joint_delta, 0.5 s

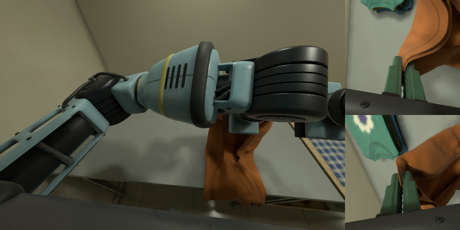R joints 132 71 -83 139 76 -81 -22, 456 -263 1000, 57 10 -82, -82 -1 -57, 4. L joints 117 -8 -73 101 53 -109 4, 454 -131 999, 57 -10 -82, -82 0 -57, 5. Torso joints 356. Base. Head 6 49. Camera 210 8 1254, 66 7 -75, 10 -99 0

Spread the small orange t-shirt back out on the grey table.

R500518504512507500494499 L500490500502501492510495 B507505500
